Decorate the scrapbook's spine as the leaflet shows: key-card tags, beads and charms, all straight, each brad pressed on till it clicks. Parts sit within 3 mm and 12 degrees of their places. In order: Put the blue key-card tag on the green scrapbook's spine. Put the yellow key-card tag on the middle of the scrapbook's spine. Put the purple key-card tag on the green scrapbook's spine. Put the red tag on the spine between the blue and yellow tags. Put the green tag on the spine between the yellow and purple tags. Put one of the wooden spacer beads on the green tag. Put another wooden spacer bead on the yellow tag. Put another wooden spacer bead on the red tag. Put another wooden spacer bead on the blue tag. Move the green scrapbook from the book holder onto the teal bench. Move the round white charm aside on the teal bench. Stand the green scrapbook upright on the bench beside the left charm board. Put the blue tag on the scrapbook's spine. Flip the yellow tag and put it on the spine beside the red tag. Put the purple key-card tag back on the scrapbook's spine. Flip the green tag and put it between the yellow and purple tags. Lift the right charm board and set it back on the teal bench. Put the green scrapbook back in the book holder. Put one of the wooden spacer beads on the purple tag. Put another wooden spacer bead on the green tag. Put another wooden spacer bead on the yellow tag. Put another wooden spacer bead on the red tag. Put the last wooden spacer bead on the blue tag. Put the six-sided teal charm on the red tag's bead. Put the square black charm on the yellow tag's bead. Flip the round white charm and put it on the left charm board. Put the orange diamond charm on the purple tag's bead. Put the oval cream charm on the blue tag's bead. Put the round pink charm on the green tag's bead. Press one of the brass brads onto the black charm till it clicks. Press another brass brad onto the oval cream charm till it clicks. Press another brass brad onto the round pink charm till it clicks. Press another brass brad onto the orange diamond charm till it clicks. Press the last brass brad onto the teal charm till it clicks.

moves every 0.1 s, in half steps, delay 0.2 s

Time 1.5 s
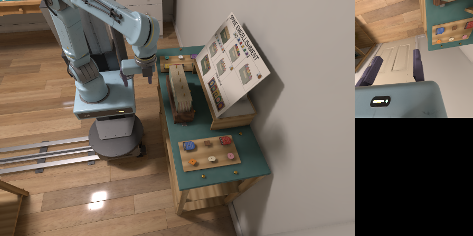C556 R482631379500600500598500519072e412575421

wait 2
R500498500
R501496501499498499500
R504496501496498499500
R506494503496496499500
R506490503496496499500
R507488504494494497500
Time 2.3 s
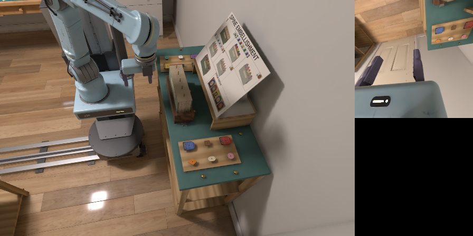C556 R482630379501600498598500520072e412575421

R510486504493494499500
R510486504491494498500
R510484504491492498500
R510480504490490496500
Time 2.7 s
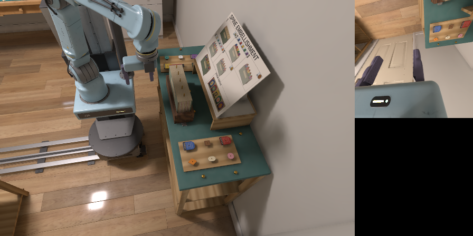C556 R484628380502600494597500524072e412575422

R511480502490490496500e501498514
R511480502487490496500e501498517
R511480499487492496500e499498513
R510480492486492498500e500498508
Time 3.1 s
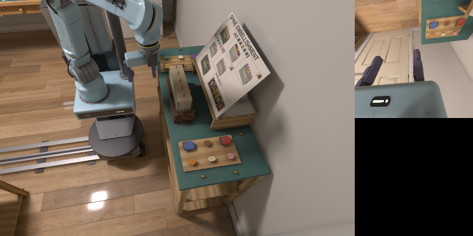C556 R486624380505599487595499531072e412574424

R508484488487490499500e502500507
R503492481486492501500e503500506
R497502468486494503500e506502503
R491512459489498506500e510502498
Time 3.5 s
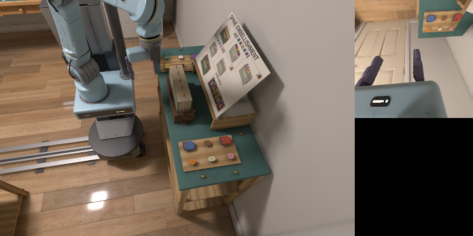C556 R488620379508597478593501537072e412574427

R485522451492500509500e514502494
R476530446493502510500e514504491
R469538442495506512500e518506489
R463542439496506513500e521506489
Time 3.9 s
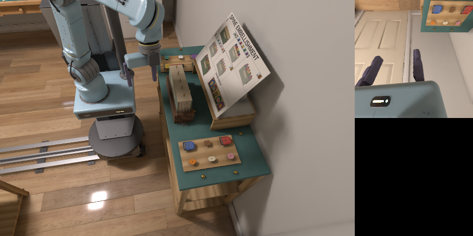C556 R487622371504595470592508539072e414574426

R459542438496506516500e521506489
R452544440496508516500e522508488
R446546440496508516500e522508488
R439544442497508519500e524508489
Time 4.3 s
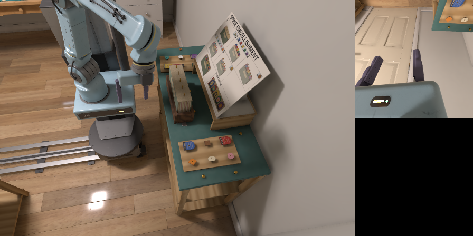C556 R479631358494594467592519535072e418576424

R435540443497510519500e526508489
R433536449497510519500e525508490
R427534452497508519500e525510493
R422532455497508521500e525512493
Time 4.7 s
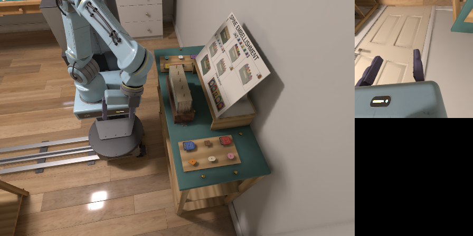C556 R466640345479592466591531528072e423577421

R420526460497508521500e525510493
R415522463497508521500e527510495
R414518467497508521500e528512496
R409514469495506523500e532514497
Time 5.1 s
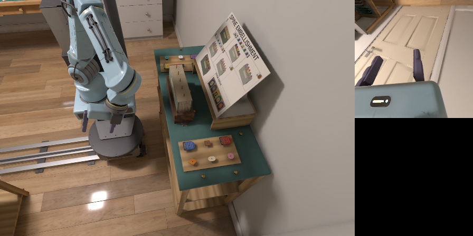C556 R449647335463587466586545522072e429580419

R407510469494504524500e534514498
R407504472494500524500e534516498
R408498473493496526500e535518500
R405492473491492530500e540522501
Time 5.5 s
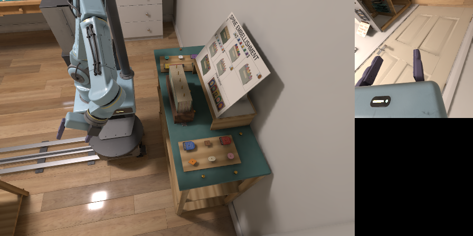C556 R429651327448578465578560517072e435582419

R410486477492488533500e544524502
R411480481493486534500e547526502
R420476487494482533500e545526504
R429472489497480533500e544528505
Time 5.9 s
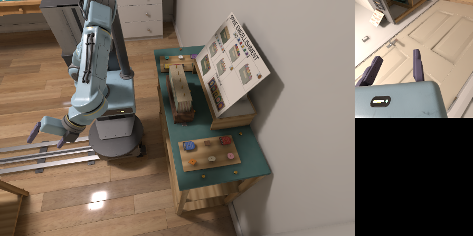C556 R408650322434563458562576517072e443587419

R437468494499478531500e544530505
R449466499501476531500e541530508
R456466503503476530500e539528508
R468466503505474527500e534526507
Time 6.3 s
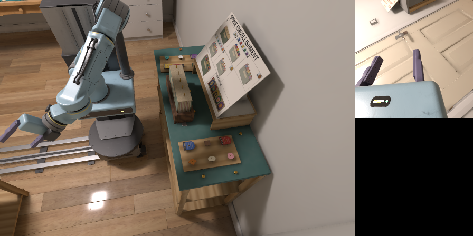C556 R392644319428546447540589523072e452592419

R479470502508472524500e530522506
R486472501511470526500e526520505
R496476496512470525500
R501478493514468523500
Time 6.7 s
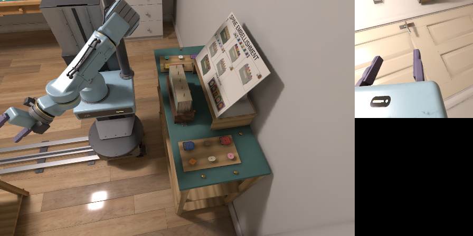C556 R385636320432534435515593533072e459597421

R507480493515466525500e511512499
R514484491515464525500e508508500
R518486489515462525500e506506497
R518488492515464525500e504504496
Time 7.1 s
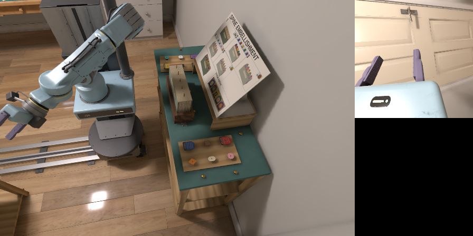C556 R385632319444530423488589543072e463600421

R521490492514464526500e501502496
R524492495514464526500e498502496
R524492498514464526500e498500496
R524494500512464525500e498500496
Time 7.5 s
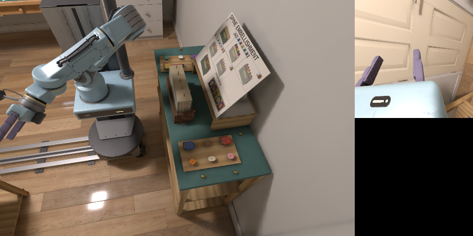C556 R389629317461530413459579546072e464601421

R523496502510464525500e497500494
R523498505510466525500e498500496
R523498507510468525500e498498496
R524500509510466525500e498498496
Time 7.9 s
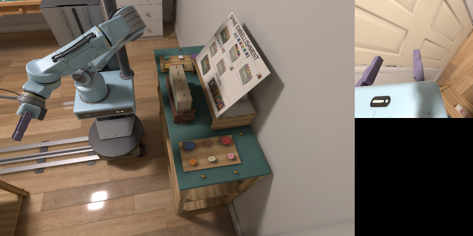C556 R394628317480533408432564537072e464602420

R524502509509468522500e497498494
R525506512509468522500e496498496
R523506513508468524500e496498496
R523508513508468524500e497498494
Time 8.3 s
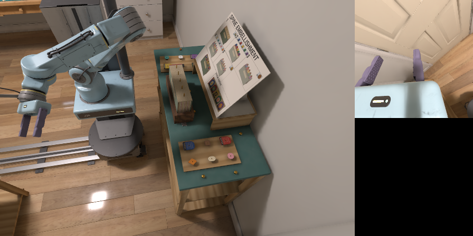C556 R400628318496537407414547522072e463602419

R523512513508470521500e495498493
R520514513507470520500e495498493
R519514515507470520500e494496495
R519514515508472518500e494496495
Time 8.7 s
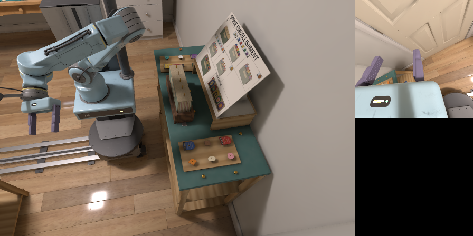C556 R405630321511543411405530502072e463601418

R519514515506472517500e495496493
R519514515505472515500e495496493
R516514515506474514500e494496495
R513514515506476514500e494498495
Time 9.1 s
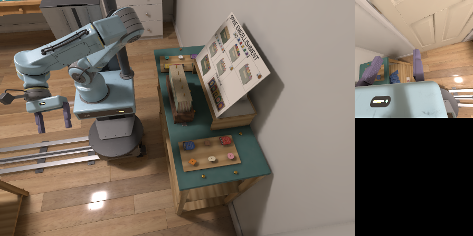C556 R409633325524550417403516482072e462601417

R512514514505478513500e496498496
R512512514503480511500e496498496
R510510512503482508500e498498496
R509510511502484507500e497498494
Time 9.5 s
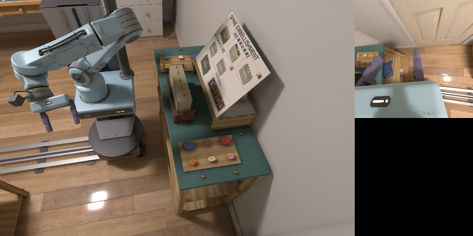C556 R413636328533556424407507464072e461600416

R508508510502486507500e497498497
R506506508503488506500e497498497
R505506507502490504500e497498497
R503504506502492504500e499498499
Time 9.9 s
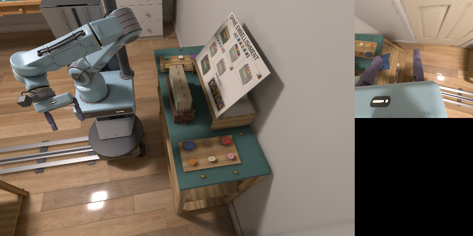C556 R415638331539559430412502453072e461600415

R504502504501494501500
R503502503501496501500
hold
hold
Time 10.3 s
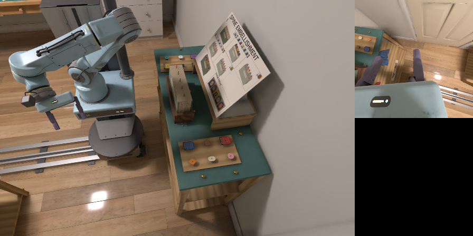C556 R416639332542561433415500448072e460600415

hold
B500500501
B500500507
B500499515
B500498525
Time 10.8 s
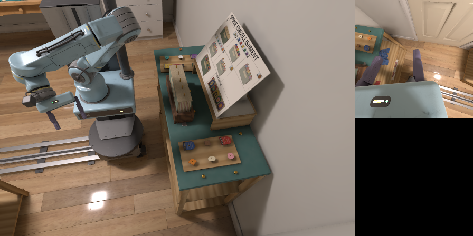C556 R416639332542562434415500447072e460600415

B500497534
R500500500 B500497541
B500497550
B500496557
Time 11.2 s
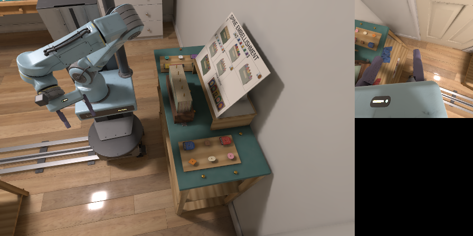C556 R425639334547562437420500440072e462600419

B499495564
B499495567
B499495572
B498495576
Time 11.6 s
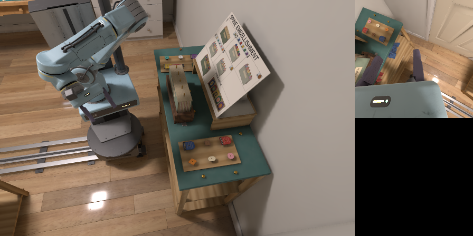C556 R444639342558562447432500426072e465600432

B498495579
B498494582
B497494581
B496495580
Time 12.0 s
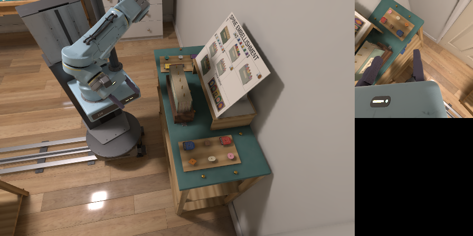C556 R465639358569562462451500413072e465600449

B497495579
B497495577
B496496571
B497497568
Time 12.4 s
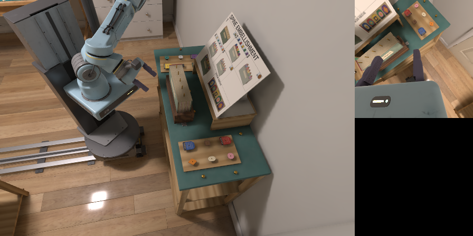C556 R483639379576562479474500403072e460600468

B497497562
B497498555
B497498549
B498498541
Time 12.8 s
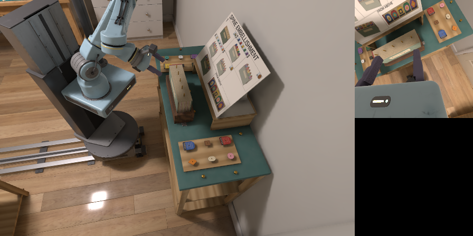C556 R493639400578562495494500400072e453600483

B498499532
B499500523
B499499515
hold
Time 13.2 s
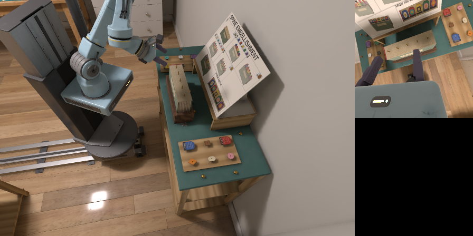C556 R497639414578562504505500400072e447600492

hold
hold
hold
hold
